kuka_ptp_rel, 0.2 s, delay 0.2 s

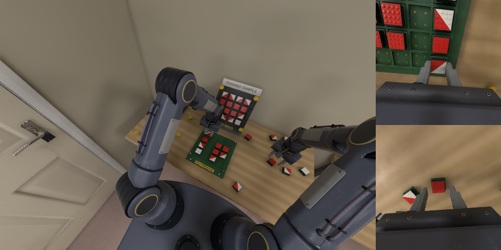R joints -4 40 -24 99 -7 38 28, 471 -306 868, 0 0 -100, 59 81 0, 46. L joints -23 54 -13 90 -13 44 18, 505 75 865, 0 0 -100, 13 99 0, 31. Torso joints 541. Base. Camera 43 26 1546, 56 22 -80, 37 -93 0

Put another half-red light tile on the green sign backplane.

R: PTP_REL {A1 0.52, A2 0.76, A3 0.18, A4 -0.08, A5 0.11, A6 -0.76, A7 -0.19}
L: PTP_REL {A1 0.04, A2 0.07, A3 -0.01, A4 0.05, A5 -0.01, A6 -0.13, A7 0.00}
L: GRIP(28.2)
